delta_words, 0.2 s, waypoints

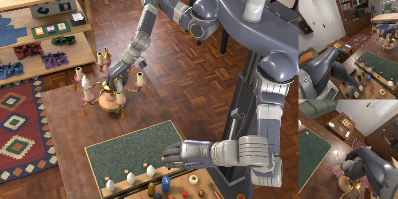R -134 979 1033, 0 100 0, -93 0 -36, 25, tips 9 27 123, 24 66 125, 6 67 125, -10 43 56, -22 42 51. L 111 785 539, -13 91 40, 98 16 -6, 96, tips 15 12 123, 21 -106 124, 4 -106 125, -13 -107 122, -28 -104 102. Base. Camera 1217, 0 72 70, 100 0 0

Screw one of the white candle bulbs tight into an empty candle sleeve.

R right 1 up 1 near 1 cw 14 close 17t513521494i498489497m499489496r501500500l500500500 L right 0 tipaway 0 B500499500
